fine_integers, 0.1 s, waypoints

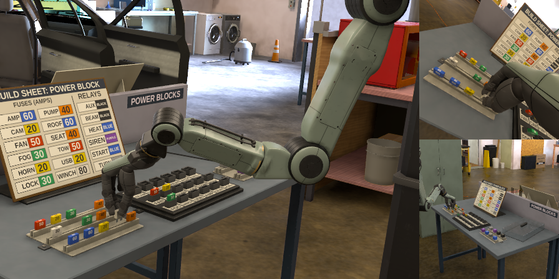R 523 350 59, 0 0 -100, 100 2 0, 2, tips 19 43 149, 32 64 151, 6 66 150, -13 49 76. Base. Camera -454 1342 613, 57 -78 -25, -80 -60 8
52268,34993,5875,-22034,-22368,-62,239,1922,4348,14853,3210,6398,15052,646,6595,14987,-1330,4868,7556,0,0,0

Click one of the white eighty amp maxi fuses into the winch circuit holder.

52757,32888,9526,-21954,-22432,-36,0,2375,7569,13487,2704,4594,14257,635,5134,14169,-1330,4868,7256,-3,0,-1
